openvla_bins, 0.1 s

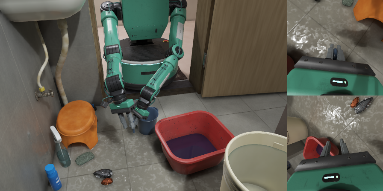R -70 140 1038, 29 93 22, -82 12 56, 32. L -65 176 1275, -43 89 17, -63 -43 64, 11. Camera 950, -2 -83 -56

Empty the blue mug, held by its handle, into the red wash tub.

128 128 128 128 128 128 74 128 128 128 128 128 128 104
